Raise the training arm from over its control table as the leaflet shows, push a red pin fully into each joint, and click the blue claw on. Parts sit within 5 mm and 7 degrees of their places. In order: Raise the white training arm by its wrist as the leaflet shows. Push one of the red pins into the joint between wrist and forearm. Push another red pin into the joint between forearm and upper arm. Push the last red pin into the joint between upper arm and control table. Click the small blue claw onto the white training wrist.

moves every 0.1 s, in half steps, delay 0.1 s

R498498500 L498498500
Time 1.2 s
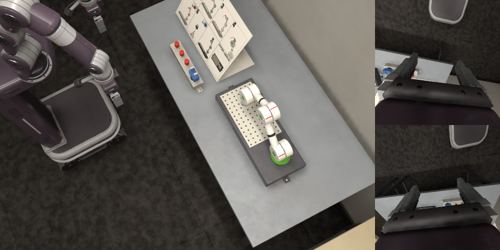C570 R421829403500600500451500587094e381715415 L397837487500600501452499588094e353726495

B500498500
B501494500
B502488499
B504482499
B505476499
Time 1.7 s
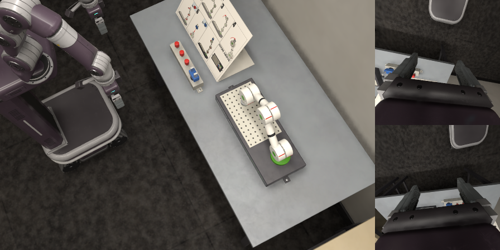C570 R424829399500600499451501587094e384715411 L400837483500600500452499588094e357726491

B506470499
B507464498
B507459498
B508455498
B509451498
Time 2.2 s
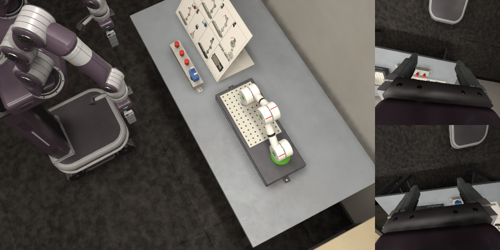C570 R437829382500600500452500587094e397715394 L414837466500600501453499588094e370726475

B510446498
B511442498
B512439497
B512436497
B512434497
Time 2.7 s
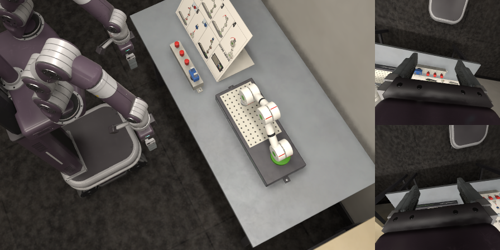C570 R457829355500600500452500588094e418715368 L435837440500600501453499589094e392726449

B512433497
B512432497
B513431497
B513431497
B513431497
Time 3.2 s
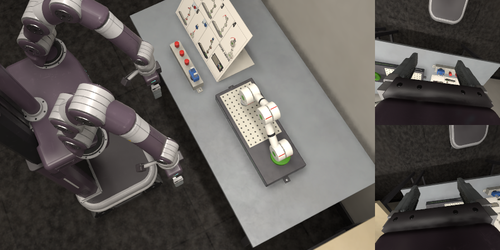C570 R480829324500600500453500589094e441715337 L459837408500600501455499589094e416726418

R496498503 B513432497
B512434497
B511437497
B511439497
B511442497
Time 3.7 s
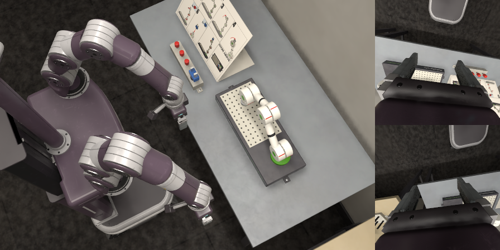C570 R502829294500600500454500589094e462715307 L482837378499600501456499590094e438726389

B511445498
B510450498
B509453498
B507458498
B506463498
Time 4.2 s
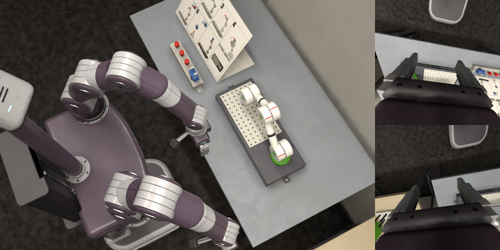C570 R518829271500600500455500589094e479715285 L499837355499600501456499590094e455726367

B506469499
B505475499
B504480499
B503486499
B501493500
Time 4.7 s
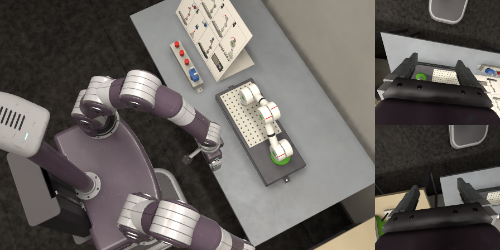C570 R526829260500600500456500590094e486715275 L507837345499600501457499590094e463726357

hold
L494498503
hold
hold
hold
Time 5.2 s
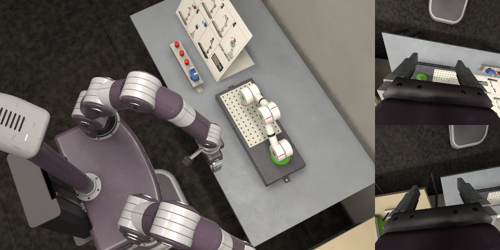C570 R526829260500600500456500590094e487715273 L507837344500600501457499590094e464726355

R499504522499498492500 L495504521500500500495
R499510551498496484500 L489512548500500500487
R501516577497494476500 L484518573
R504520594498494470500 L483524587500500498492
R505522600503494467500e484510541 L483524591e506502525
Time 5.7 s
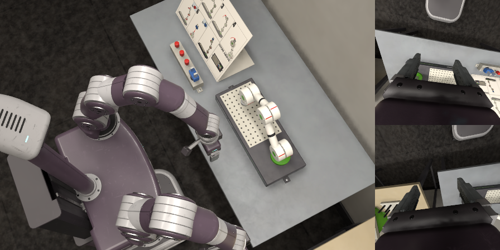C570 R527833275517599498453510588094e485715280 L504842358500600500457500590073e465726363

R504520596508492469500 L483522587502500500492
R503512572507494477500 L487516565
R501504548506496485500 L490510542
R500502538506496489500e467520509 L490508530e505502507
R500502540509496491500e487510510 L492508527e504504516
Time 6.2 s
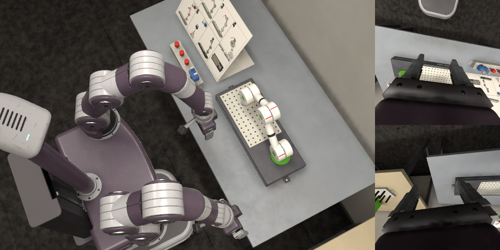C570 R528837291535593503452515586094e478721286 L501846374500600500457500590065e467728372

R502502542509496491500 L496506529e502504516
R500504540507496491500e503502506 L496506529e500506516
R499508551508494487500e521504519 L492510542500500500491
R499516577515492480500e541514534 L486518567
R502518597523490476500e547526548 L484524585502500500492
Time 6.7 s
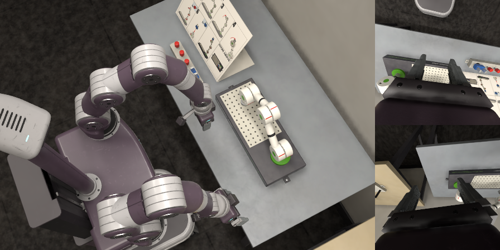C570 R529840306546588513449514585094e482723292 L499849386499600500457500590056e468730380

R501520603527488476500e540538555 L483526593
R501518603529488478500 L481526594502500500494
R499518603529486480500 L481524594
R499516603529486480500 L481524594
R499518603529488480500 L483524591
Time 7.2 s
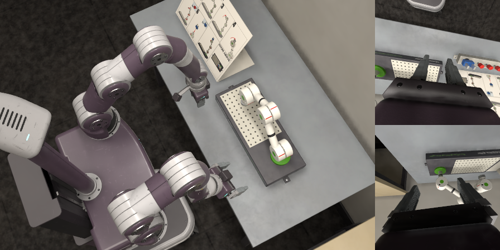C570 R530846334560570538443504582094e490736308 L495857412500600500457500590042e468736397

R499518605527488476500 L483524593
R499518605523490474500 L483524593
R501518603520492473500 L483524593502498500500
R501518601516494469500 L483524591
R500516599511498466500 L483526591502500500500
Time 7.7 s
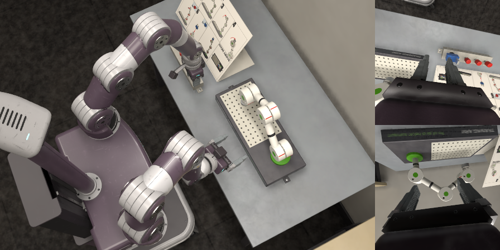C570 R531851364570545555437503578094e487757328 L491864437500600499456500590042e465746414

R502516597509500464500 L483526591
R502516597507502465500 L483526593
R501516591503506465500 L485530591
R500514583499510466500 L485536577
R501514579497512466500 L488538554
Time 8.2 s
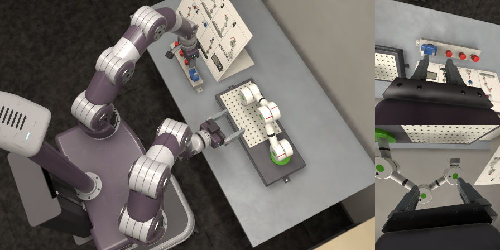C570 R532856387582520554443518580094e480775342 L487872460500600499456501590042e461757425

R502512566495510468500 L492536531
R502510552494510475500 L494528517
R501506536495508482500 L497518508
R502504524496506488500 L498510502
R502504516
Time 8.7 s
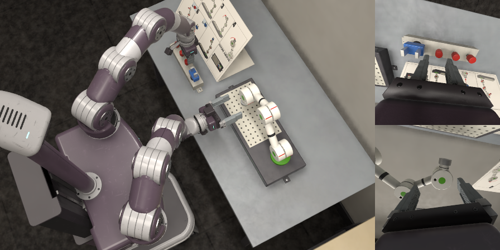C570 R532859404590501544458533585094e473796351 L485881467500600500456500590042e460768431

R501502510500500498500 L500500498
R501500504
hold
hold
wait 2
L498496498
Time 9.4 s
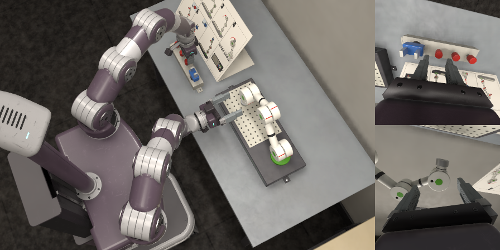C570 R533859405590500544459534584094e473797351 L485881467500600500456500590042e460768431

R497496496 L497494496
hold
R499496496
hold
hold
R509496507
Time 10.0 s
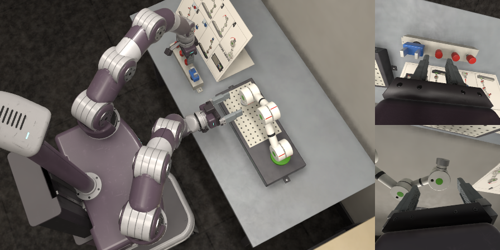C570 R533859405590500544459534584094e473797351 L485881467500600500456500590042e460768431

R522492515
R533490519
R537494521
R540494522
R539496519
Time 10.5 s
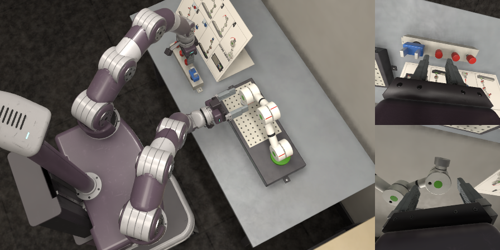C570 R541858410590500544459534585094e478799351 L485881467500600500456500590042e460767431

R530498512
R519498505
R507498503
hold
hold
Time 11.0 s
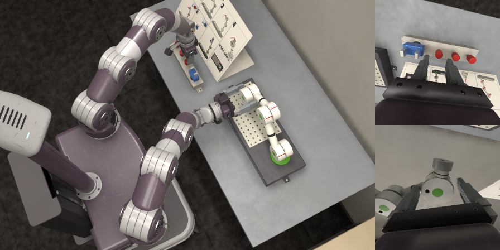C570 R547858414590500544459534584094e481801351 L485881467500600500456500590042e460767431

R499496496500500500460
R499498496500500500460
R500498498500500500460
R499498496500500500490
R500498498500500500490
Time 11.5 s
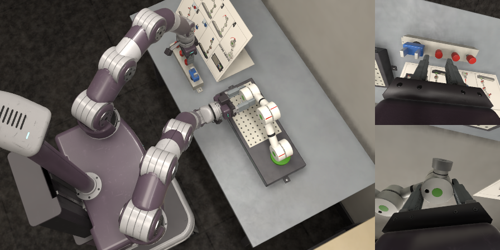C570 R547858414590500544459534584070e481801351 L485881467500600500456500590042e460767431

R500498498500500500490
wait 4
R501480494508500503500
R503460492515500508500
R504440485522500511500
R507430481528500510500
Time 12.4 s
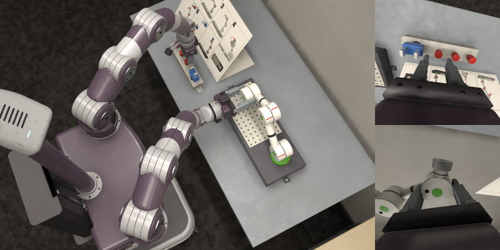C570 R547855413590501544458528586070e481797351 L485881467500600500456500590042e460767431

R509430476528500510500
R510430472528502510500
R513432468530502512500
R515434463530504512500
R517438461528504510500
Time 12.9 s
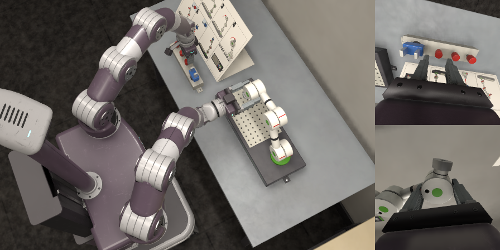C570 R550836407589501545455496589070e483775346 L485881467500600500456500590042e460767431

R518438457528504510500
R520442455528504510500
R521446452528506512500
R523450448528506512500
R522452446528506512500
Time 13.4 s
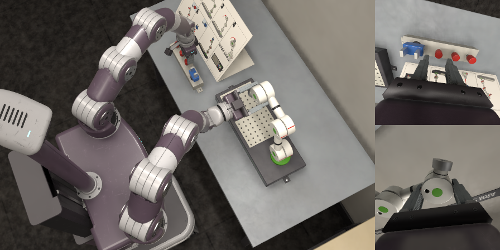C570 R555821397589501546457466584070e486761336 L485881467500600500456500590042e460767431

R519462453524506511500
R515472461517506508500
R508476475515506508500
R504476485518506510500
R504468483524506513500
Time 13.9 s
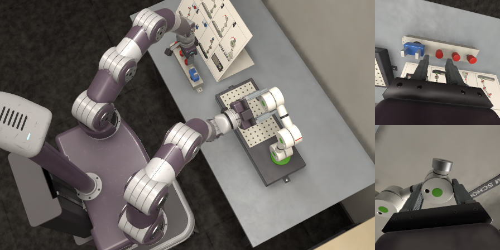C570 R559813388589500546461446574070e487754330 L485881467500600500456500590042e460768431

R507460479529506516500
R508458475531506516500
R510458472529504516500
R510462470529504516500
R510464470531504516500
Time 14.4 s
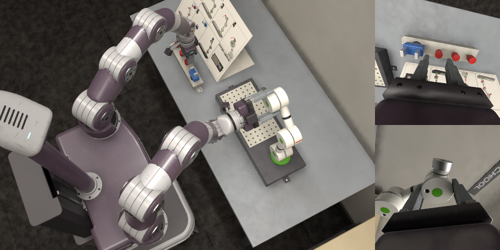C570 R562804383589500546471422556070e486747323 L485881467500600500456500590042e460767431

R511466468531504516500
R513468466529504516500
R511474468524504513500
R508480475520504511500
R502488486524502513500
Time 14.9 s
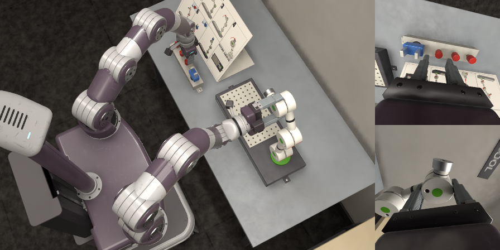C570 R565797376590500545482408534070e485743318 L485881467500600500456500590042e460767431

R497496496533502517500
R496498501544500522500
R496498501554500526500
R496498501559500530500
R496498501561500529500
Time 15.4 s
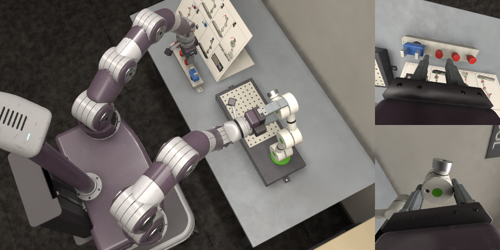C570 R566796374590500544503400494070e485742316 L485881467500600500456500590042e460768431

R496496501563500529500
R496496501563500529500
R496496501561500527500
R496496501561500527500
R496494501563502529500
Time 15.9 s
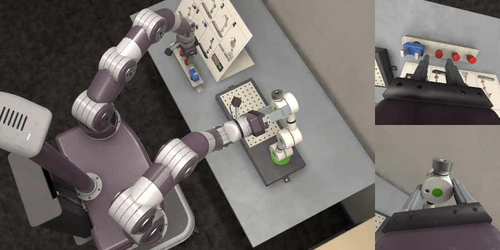C570 R566796374590501544529423443070e484743315 L485881467500600500456500590042e460768431

R496494499561502527500
R496494499552502523500
R496494499539502517500
R496494499524502509500
hold
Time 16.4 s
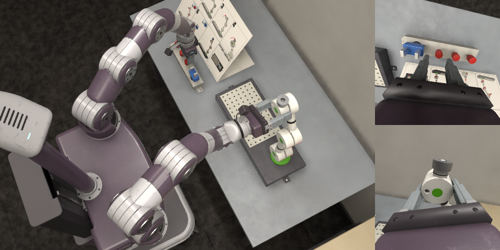C570 R566796374589501545542465416070e483744314 L485881467500600500456500590042e460767431

hold
R498496498500500500525 L494516499
R498498498e500508498 L490534499500500498500e499518504
L492540499
R497502494 L496538499
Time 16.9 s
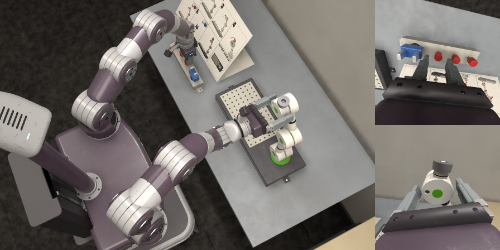C570 R566796374589501545542466416094e483744314 L483886467500600500456500590042e460772433

R488502488 L500526498
R473500482 L499510496500500500460
R455498470 L497502496500500500460
R449498457500498498500e482476485 L498498498502500500464e500504498
R467496440495492493500 Le499504496
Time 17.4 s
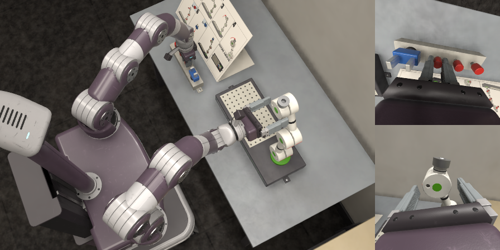C570 R560796371589501545542466416094e480742311 L483891467500600499456501590020e460776434

R493498428492484489500
R512500419490480487500
R521498424490480487500
R515496451495488493500
R506498483500496498500
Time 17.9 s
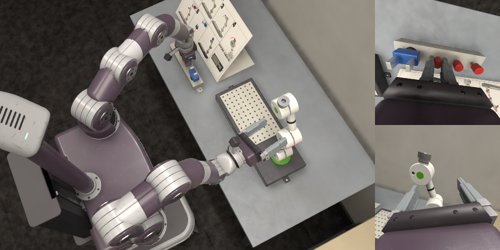C570 R559796352582496557550455426094e481739300 L483891467500600500456500590020e460776433

hold
hold
hold
hold
R511496464497492492500e528496486 L500478498e500502498
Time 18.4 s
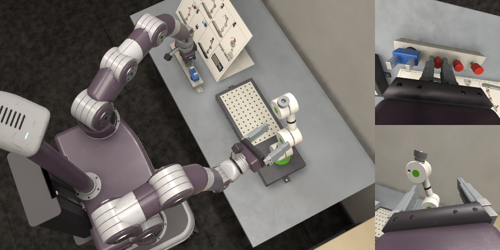C570 R560796350581496559551455427094e482740298 L483891467500600500456500590020e460776433

R524496432492482487500 L498456498
R528496417490478487500 L499440496
R526494415490478485500 L499434496504500497500
R522492416492478485500 L503420493513500492500
R520492418492478485500 L510406486522500485500
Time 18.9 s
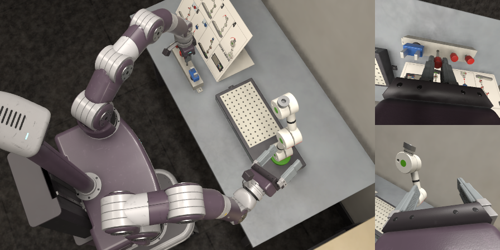C570 R567795330567492574557441442094e492741285 L484875466504600505456497590020e458762429

R520490418492480485500 L519408465525500480500
R520490416492480485500 L528420445525500478500
R518492416490478485500 L536432432523500474500
R516492419490480487500 L542442425520500473500
R514490429492482489500 L541446421518502471500
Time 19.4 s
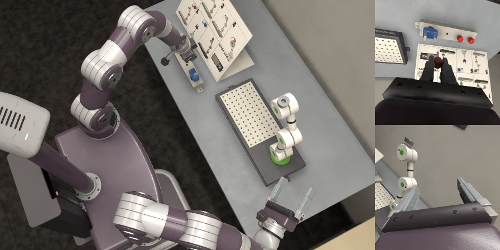C570 R572793306550492587558429460094e500746269 L492855452526592528454486588020e455739412

R510490442494484489500 L545446419516502469500
R506492459495490491500 L545444419513504466500
R504494473497494494500 L541446423509504464500
R500496488 L540448425505506465500
R498496498 L542448425505508463500
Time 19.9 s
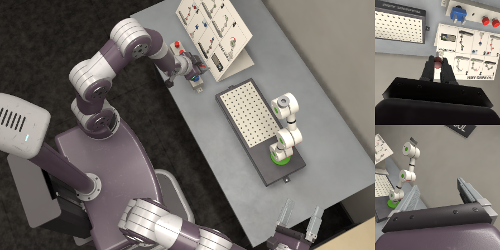C570 R575792296540493591557424469094e504749263 L503841432550578537452489587020e454731398

L540448425503508463500
L537448424501508464500
L537448424499508464500
L539444423501508464500
L541442421503508463500
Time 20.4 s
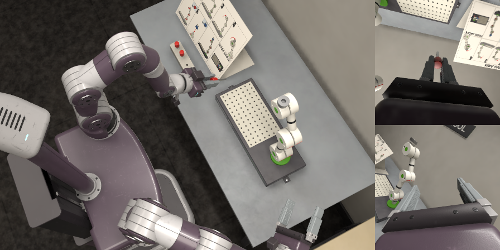C570 R574792296541493591557424469094e504749263 L515825409577553535457504590020e452728382

L539442420505508463500
L539440420507506465500
L538440418511504466500
L537440420515500467500
L535440422518496469500
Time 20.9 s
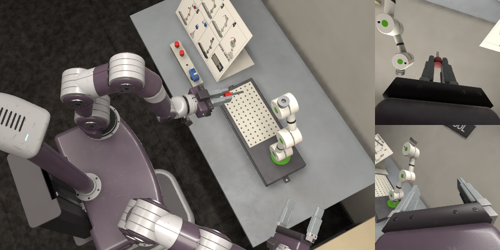C570 R575792296541493591557424469094e504749263 L526809387591523535462508592020e454729367

L535442424522492472500
L534448430523490476500
L530462443518492483500
L528474455509494491500
L524484468503498495500
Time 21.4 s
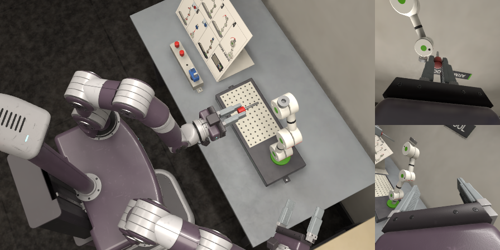C570 R575792296541493591557424469094e504749263 L536797370590500544456501590020e458733353

L517492479
L510494488
L505496495
L500498498
hold
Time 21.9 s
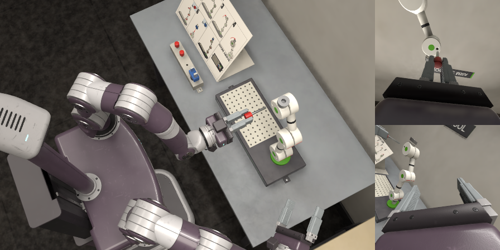C570 R574792296541493591557424469094e504749263 L539796366590500544456500590020e459734351

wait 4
R495498505 L497498505
hold
hold
hold
L496498501
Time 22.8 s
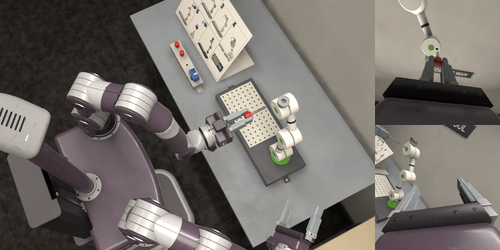C570 R574792296541493591557424469094e504749263 L539796367590500544456500590020e459734352

L498500502
L511500504
L525502508
L526502510
L515500508
L509498505
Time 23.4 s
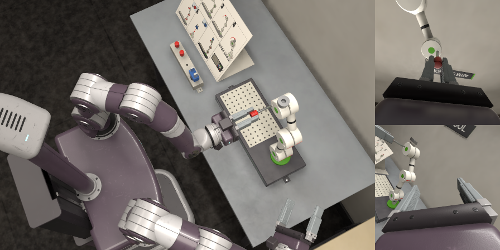C570 R574792296541493591557424469094e504749263 L544797368590500544456500590020e462736353

L507496505
L507496507
L511498506
L507498505
L500498502
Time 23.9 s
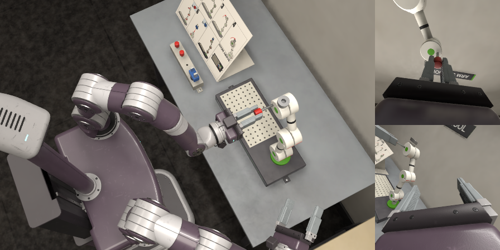C570 R574792296541493591557424469094e504749263 L547797370590500544456500590020e463736354

hold
hold
L507498505
L518498510
L524498513
L526498514
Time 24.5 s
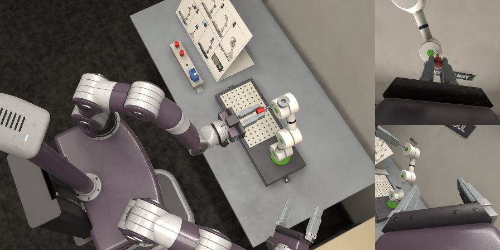C570 R574792296541493591557424469094e504749263 L550797371590500544456500590020e465737355

L524498513
L522498511
L518498510
L513498508
L509498505
